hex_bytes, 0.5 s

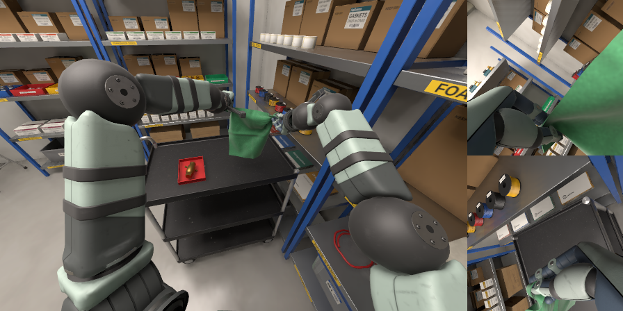R 169 256 545, -36 1 93, 39 91 14, 0, tips 13 36 106, 20 42 105, 3 39 106, -11 38 102. L -15 264 639, 5 83 55, -19 55 -81, 0, tips 13 -32 106, 17 -40 105, 7 -41 107, -11 -38 102. Head 32 39. Camera 1430, 0 63 78, 100 0 0

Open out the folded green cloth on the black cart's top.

7AA98B7F17EB9089EDFFF800800800800800800800800800800800800A66549AD0ABE9259E7FF7800800800800800800800800800800800800800800
